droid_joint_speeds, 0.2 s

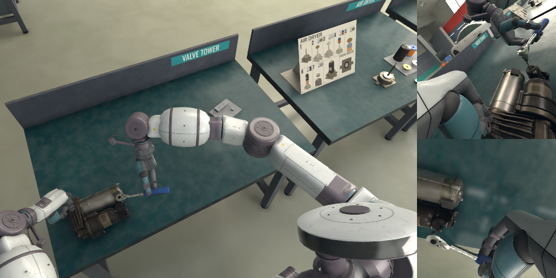R joints 126 -4 -88 51 -58 104 -93, 693 265 133, -88 35 -32, 23 -26 -94, 13, tips 21 40 153, 32 71 154, 8 75 154. L joints 111 69 -70 69 125 -68 -64, 812 538 97, 12 -16 -98, -54 81 -20, 0, tips 30 -55 100, 25 -62 154, 8 -54 93. Torso joints 276. Base. Camera 209 401 1134, 45 -37 -81, -58 -81 5

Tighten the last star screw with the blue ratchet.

[0.04, -0.05, -0.07, -0.10, 0.03, 0.04, -0.17, 1.00, 0.000, 0.000, 0.000, 0.000, 0.000, 0.000, 0.000, 0.000, 0.000, 0.01, 0.00, 0.00, 0.00, -0.01, -0.01, 0.01, 1.00, 0.000, 0.000, 0.000, 0.000, 0.000, 0.000, 0.000, 0.000, 0.000, -0.005, 0.000, 0.000, 0.00]
